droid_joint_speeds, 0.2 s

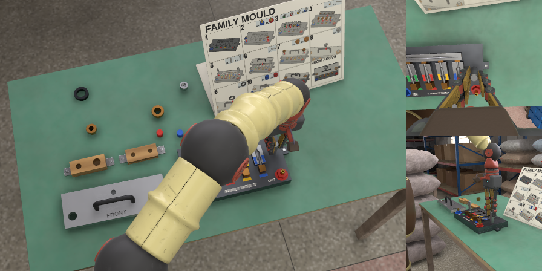R joints 70 40 27 70 0 44 -50, 263 -641 86, 0 1 -100, -34 -94 -1, 19. Torso joints 284. Base. Camera -99 -149 1433, 33 -23 -91, -56 -83 1

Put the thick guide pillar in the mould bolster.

[0.00, 0.00, 0.00, 0.00, 0.00, 0.00, 0.00, 0.76, 0.000, 0.000, 0.000, 0.00]
